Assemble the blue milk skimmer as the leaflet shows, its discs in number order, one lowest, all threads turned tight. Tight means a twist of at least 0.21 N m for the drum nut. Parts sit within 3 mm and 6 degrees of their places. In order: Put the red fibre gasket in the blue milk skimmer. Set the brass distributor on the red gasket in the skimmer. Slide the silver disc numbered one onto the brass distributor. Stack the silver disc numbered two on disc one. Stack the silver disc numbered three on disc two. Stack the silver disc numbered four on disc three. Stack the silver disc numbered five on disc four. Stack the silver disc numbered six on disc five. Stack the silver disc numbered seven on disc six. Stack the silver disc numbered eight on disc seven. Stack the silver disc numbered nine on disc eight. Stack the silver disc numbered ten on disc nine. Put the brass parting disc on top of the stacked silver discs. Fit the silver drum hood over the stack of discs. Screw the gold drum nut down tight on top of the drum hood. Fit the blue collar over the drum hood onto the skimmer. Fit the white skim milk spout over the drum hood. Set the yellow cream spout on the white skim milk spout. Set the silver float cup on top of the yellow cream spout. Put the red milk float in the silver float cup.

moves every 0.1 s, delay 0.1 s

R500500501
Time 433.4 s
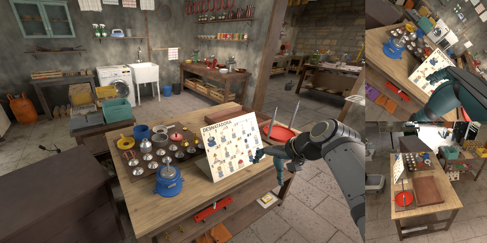C528 R564596346500600500462500593081t513490603i518589604m503590605e548562251 E478528

E508510
E527534
E550561
E563578
E559572
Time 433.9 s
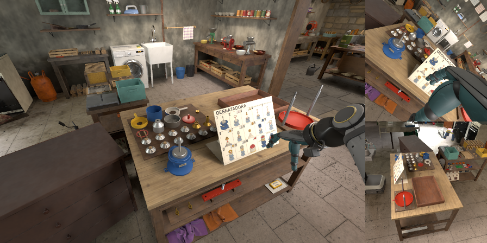C537 R577593338500600500473500596081t513490603i518589604m503590605e550558246 E484536

E539549
hold
hold
hold
hold
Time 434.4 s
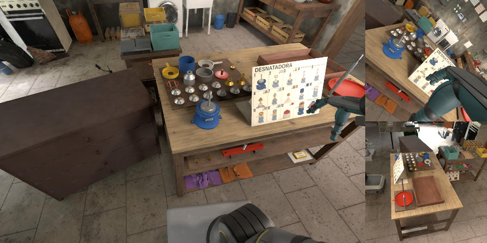C549 R595588325500600500490500600081t513490603i518589604m503590605e553554239 E494549

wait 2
R500499501
R500493501e500493500
R500485501e500485500
R500475501e500477501
R500469501e500473501
R500467501e500472501
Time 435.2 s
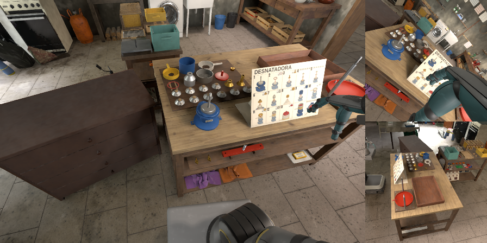C549 R595588325500600500490500600081t513490603i518589604m503590605e553555239 E494549

R500470501e500472501
R500478501e500473499
hold
hold
hold
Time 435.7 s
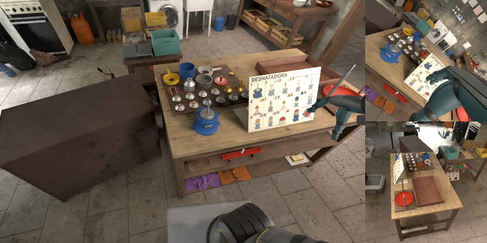C549 R595588325500600500490500600081t513490603i518589604m503590605e553554239 E494549

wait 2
Ri499500500m500492500
Ri497500500m500471494
Ri496500500m501453476
Ri496500500m502458464
Rm502476467
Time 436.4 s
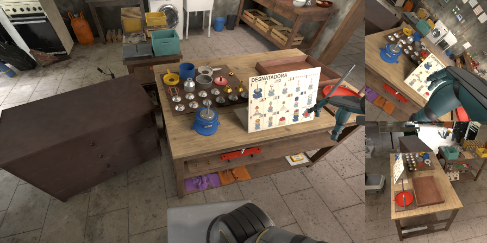C549 R595588325500600500490500600072t513490603i515589604m503560599e553554239 E494549

hold
Rm500498493
Rm500500495
B500501499
B502506494
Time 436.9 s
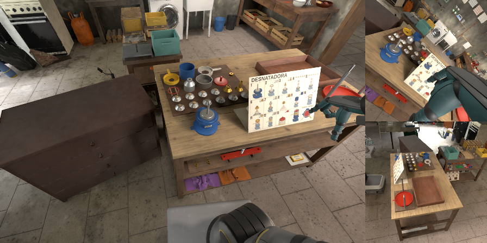C549 R595588325500600500490500600060t513489603i513588604m505537565e553554239 E494549

B505515484
B510526474
B513535464
B517544455
B520551447
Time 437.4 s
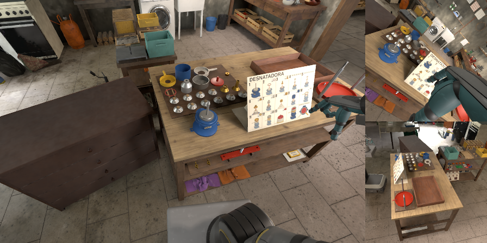C549 R595588325500600500490500600060t513489603i513588604m505537563e552554239 E494549

B523557441
B525562436
B526565432
B527567430
B528567429
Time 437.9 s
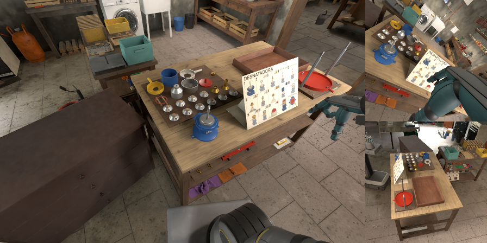C549 R595588325500600500490500600060t513489603i513588604m505537563e552554240 E494549

R500500502 B527566430
B526564434
B523559439
B521554444
B518546451
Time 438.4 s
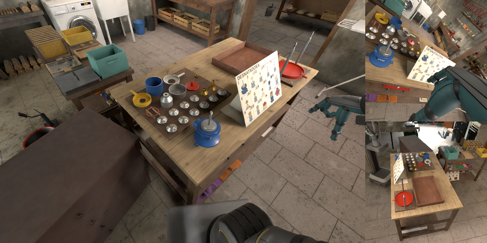C549 R595588325500600500490500600060t513489603i513588604m505537563e553554239 E494549

B515539460
B511529470
B507520480
B503509490
hold
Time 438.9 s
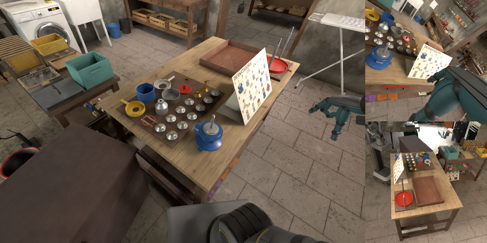C549 R595588325500600500490500600060t513489603i513588604m505537563e553554239 E494549

hold
hold
hold
hold
hold
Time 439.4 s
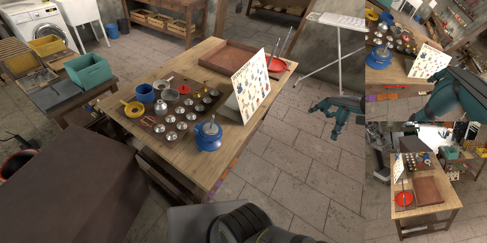C549 R595588325500600500490500600060t513489603i513588604m505537563e553554239 E494549

R489501507500500501500
R477501514500501502500
R460503524499501503500
R448503531499501504500
R441504535499501505500
R438504536500501506500
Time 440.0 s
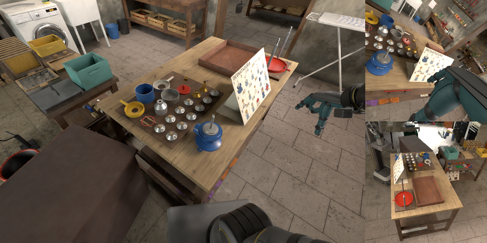C549 R585589331497600499491500600060t513489603i513588604m505537563e550553240 E494549

R438505536500502506500
R438506536500502506500
R437507537500502506500
R438508537500501506500
R438511536500501506500
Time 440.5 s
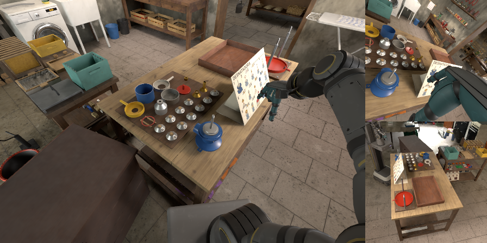C549 R559591346490599499494500600060t513489603i513588604m505537563e546550246 E494549

R439514535500501506500
R439517535500501506500
R440519535500501506500
R441522535500502505500
R441525534501502505500
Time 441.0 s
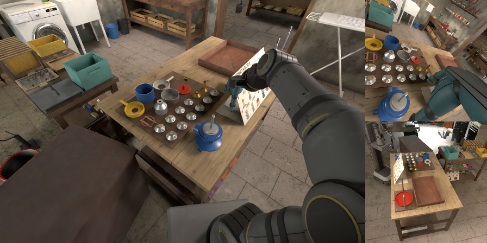C549 R534596360482598498495501600060t513489603i513588604m505537563e542547257 E494549

R442528533501502505500
R443530533501501506500
R445533532500501505500
R446535532500501505500
R448538531501501505500
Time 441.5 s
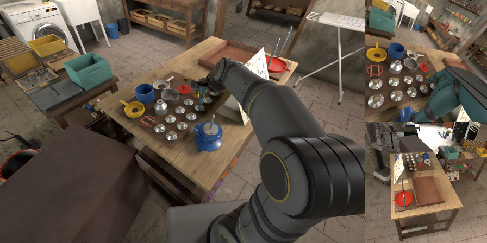C549 R510607373475597499497501600060t513489603i513588604m505537563e533546272 E494549

R449540531501502505500
R450542530501502505500
R451544529501502505500
R452545528501501505500
R453546528501501504500
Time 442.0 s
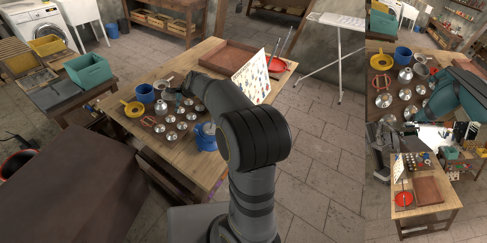C549 R489624385469595499499501600060t513489603i513588604m505537563e522552288 E494549

R453546528501501504500
R453546528501501504500
R453546528501501505500
R453546528501501505500
R453547528501501505500
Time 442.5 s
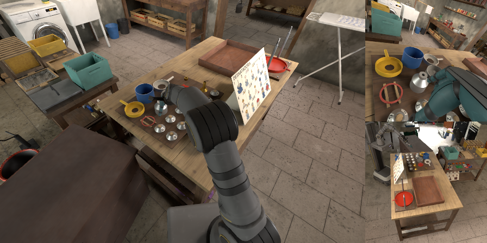C549 R469642396464593499501501600060t513489603i513588604m505537563e510565303 E494549

R454547528501501504500
R459549524501501504500
R467551520501501503500
R479547513
R488540508
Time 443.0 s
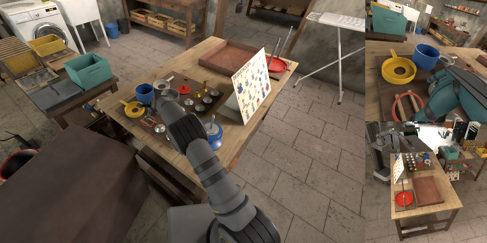C549 R451662407459591500502501600060t513489603i513588604m505537563e500588314 E494549

R495525504501500501500
hold
hold
hold
hold
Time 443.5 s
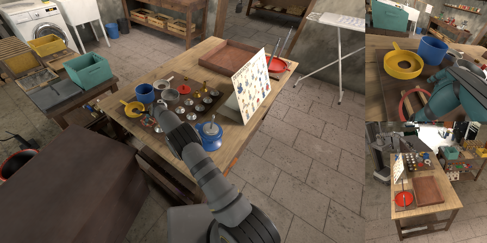C549 R448673409458591501503501600060t513489603i513588604m505537563e498598317 E494549

hold
hold
R502498501
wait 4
R503506498
R504513496501501500500
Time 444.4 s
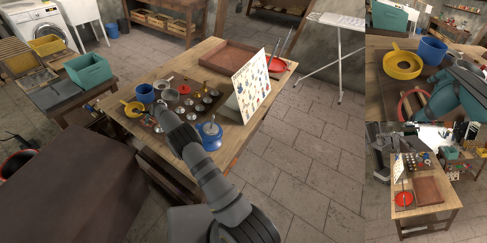C549 R448673409458591501503500600060t513489603i513588604m505537563e499598317 E494549

R504518496
R503518497
R502512499
hold
hold
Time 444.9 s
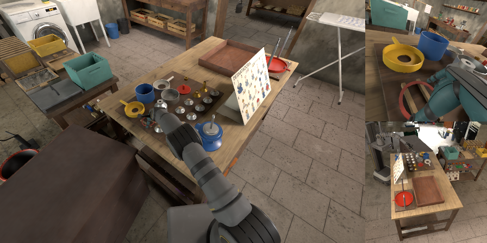C549 R449679408458591502503500600060t513489603i513588604m505537563e499600317 E494549

hold
hold
Rt500505501i500495501
hold
Rt500505501i500495501
Rt500504501i500501500
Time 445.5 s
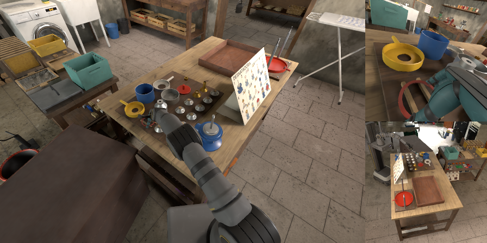C549 R449679408458591502503500600054t513493604i513581606m505537563e499600318 E494549

Rt500507502i500501500m500500498
Rm500500497
R501498500t500504501i500498501
R501495500i500496501m500500497
R500494500
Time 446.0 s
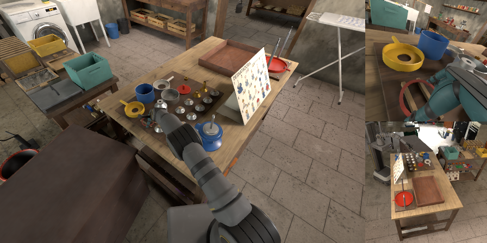C549 R449679408458591502503500600052t513496605i513583606m505537560e499600318 E494549

hold
Rm500500499
hold
R501499500
hold
R501497500
R501486500
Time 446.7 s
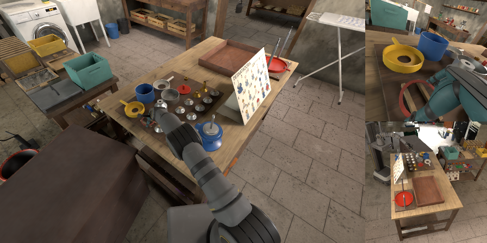C549 R449678408458591502503500600052t513495605i513583606m505537558e499599317 E494549

R502473500
R506459501500498500500
R513450503500496500500e510468495
R526446506499492500500
R538447509499489500500
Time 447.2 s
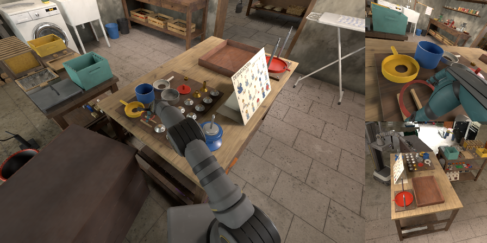C549 R451665408458591501501499600052t513495605i513583606m505537558e500592316 E494549

R549450507500486500500
R556454504500484500500
R560457496500484501500
R562461489500484501500
R562466480500485500500
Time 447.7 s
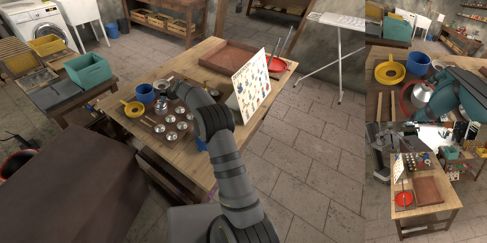C549 R471646409458591493482499598052t513495605i513583606m505537558e516578317 E494549

R561471472499486500500
R559476465499487500500
R558480461499488500500
R558483458499488500500
R559486458499488500500
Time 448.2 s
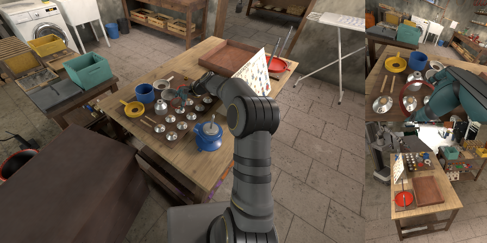C549 R495635397460591486464499593052t513495605i513583606m505537558e534565310 E494549

R560490459499488500500
R562494462499487500500
R563500466499486500500
R563505470499486500500
R555507476499487500500
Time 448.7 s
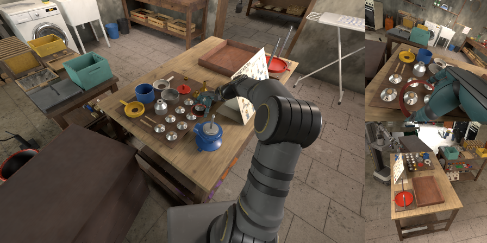C549 R519631381464591479448499586052t513495605i513583606m505537558e544558300 E494549

R544508482499490500500
R527505489
R514503495499497500500
hold
hold
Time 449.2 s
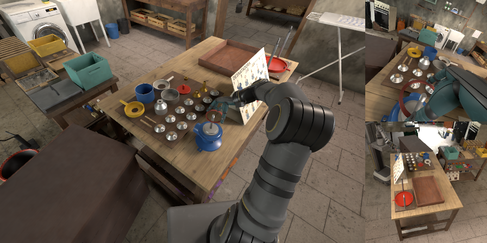C549 R533634375466591475439499579052t513495605i513583606m505537558e550559299 E494549

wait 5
R499500500
hold
hold
R500500500
hold
hold
R499505505
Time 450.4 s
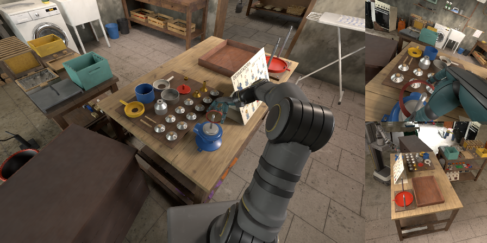C549 R533634375466590474439500579052t513495605i513583606m505537558e550560299 E494549

R497512509499500500500
R497522510
R498531508
R499540504
R500544502e505517517
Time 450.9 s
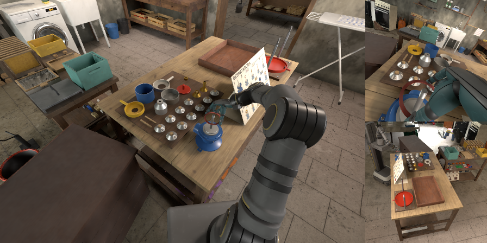C549 R532641378466590473439501579052t513495605i513583606m505537558e551563303 E494549

R500542500
R500536500
R500527500
R500519500
R500511500
